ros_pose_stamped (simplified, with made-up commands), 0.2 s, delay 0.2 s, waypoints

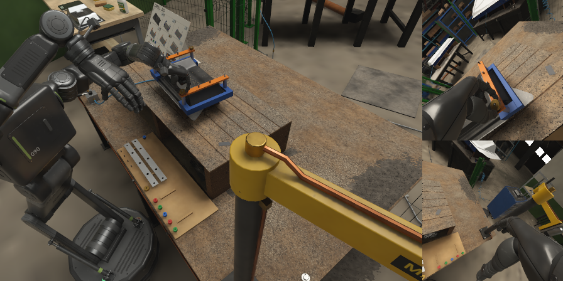R 431 71 639, 0 0 -100, 100 0 0, 96, tips 15 -12 123, 21 106 124, 4 106 125, -13 107 122, -28 104 102. L 406 459 397, 0 0 -100, -67 -74 0, 7, tips 6 -31 125, 24 -63 126, 6 -45 75, -10 -41 67, -22 -40 60. Base. Camera 885 -399 1090, -27 63 -73, 94 33 -5
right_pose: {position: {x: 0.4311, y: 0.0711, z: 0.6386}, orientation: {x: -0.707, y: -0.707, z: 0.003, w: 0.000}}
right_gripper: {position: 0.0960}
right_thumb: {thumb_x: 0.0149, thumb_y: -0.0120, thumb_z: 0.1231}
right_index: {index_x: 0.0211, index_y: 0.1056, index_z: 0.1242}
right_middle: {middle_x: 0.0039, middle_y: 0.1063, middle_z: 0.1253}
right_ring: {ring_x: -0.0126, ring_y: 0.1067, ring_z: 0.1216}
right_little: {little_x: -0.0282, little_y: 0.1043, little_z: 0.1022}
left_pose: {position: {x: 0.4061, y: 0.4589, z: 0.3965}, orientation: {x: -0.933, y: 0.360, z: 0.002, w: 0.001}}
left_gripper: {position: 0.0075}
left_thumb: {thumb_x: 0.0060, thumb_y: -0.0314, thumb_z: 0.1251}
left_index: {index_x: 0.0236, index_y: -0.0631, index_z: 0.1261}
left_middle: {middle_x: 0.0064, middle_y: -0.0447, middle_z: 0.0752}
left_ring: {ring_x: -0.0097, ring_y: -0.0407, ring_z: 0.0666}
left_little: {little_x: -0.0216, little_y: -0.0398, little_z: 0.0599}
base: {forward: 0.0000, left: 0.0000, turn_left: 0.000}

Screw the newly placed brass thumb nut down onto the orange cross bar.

right_pose: {position: {x: 0.4306, y: 0.0711, z: 0.6387}, orientation: {x: -0.707, y: -0.707, z: 0.001, w: 0.000}}
left_pose: {position: {x: 0.4062, y: 0.4594, z: 0.3967}, orientation: {x: -0.933, y: 0.360, z: -0.001, w: -0.001}}
left_gripper: {position: 0.0026}
left_thumb: {thumb_x: -0.0015, thumb_y: -0.0342, thumb_z: 0.1251}
left_index: {index_x: 0.0312, index_y: -0.0606, index_z: 0.1260}
left_middle: {middle_x: 0.0063, middle_y: -0.0447, middle_z: 0.0748}
left_ring: {ring_x: -0.0097, ring_y: -0.0407, ring_z: 0.0662}
left_little: {little_x: -0.0214, little_y: -0.0398, little_z: 0.0595}
base: {forward: 0.0000, left: 0.0002, turn_left: 0.000}
